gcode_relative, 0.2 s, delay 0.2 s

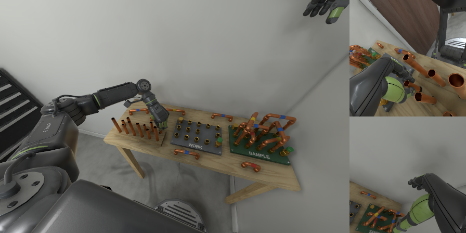R 552 -180 522, -1 0 -100, 100 -4 0, 96, tips 15 -12 123, 21 106 124, 4 106 125, -13 107 122, -28 104 102. L 433 223 60, -1 -4 -100, 42 91 -4, 8, tips 15 -34 124, 25 -55 126, 7 -57 125, -10 -43 56, -22 -42 51. Base. Camera 99 27 559, 64 22 -74, 32 -95 0

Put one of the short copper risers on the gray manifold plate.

T1 G91 G1 X-0.3 Y-0.1 Z0.1
T2 G91 G1 X5.0 Y-39.3 Z10.0 A0.1 B0.1 C7.8 S0.0
